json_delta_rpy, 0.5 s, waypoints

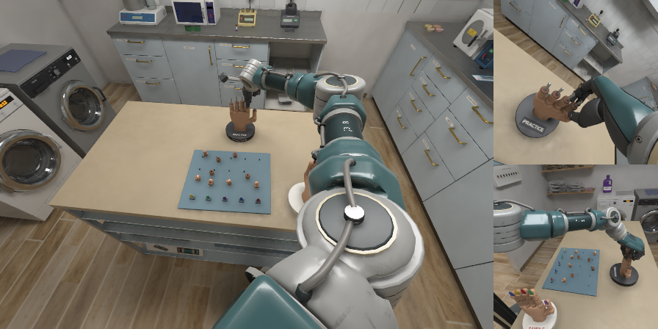R 608 -607 182, 5 -2 -100, 65 -76 5, 16, tips 14 32 124, 24 64 125, 6 63 125, -11 43 56, -22 42 51. Base. Camera 105 -61 716, 41 -44 -80, -73 -68 0

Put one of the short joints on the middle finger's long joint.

{"arm": {"position": {"x": 0.0, "y": 0.0, "z": 4.0}, "rotation": {"roll": 0.0, "pitch": 0.2, "yaw": 0.0}, "grip": 0.27, "thumb": {"thumb_x": 1.0, "thumb_y": -6.0, "thumb_z": 0.0}, "index": {"index_x": 0.0, "index_y": 2.9, "index_z": 0.0}, "middle": {"middle_x": 1.0, "middle_y": 4.1, "middle_z": 0.0}, "ring": {"ring_x": 0.3, "ring_y": -3.1, "ring_z": 7.7}, "little": {"little_x": 0.1, "little_y": -1.8, "little_z": 6.5}}, "base": {"forward": 0.4, "left": 0.1, "turn_left": 0.0}}
